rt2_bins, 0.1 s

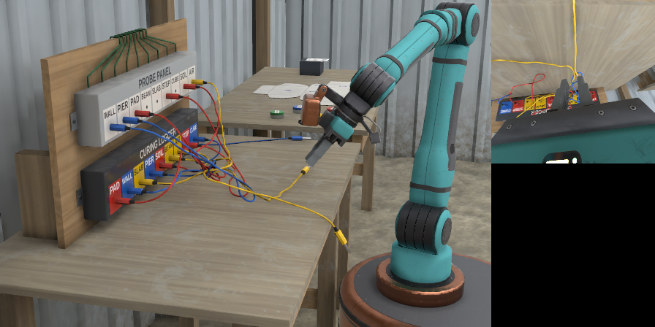R 428 323 151, 61 -1 -79, 2 100 0, 18. Camera 594 1914 637, -1 -95 -30, -100 1 -1

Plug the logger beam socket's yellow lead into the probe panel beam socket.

0 125 131 113 128 123 122 214
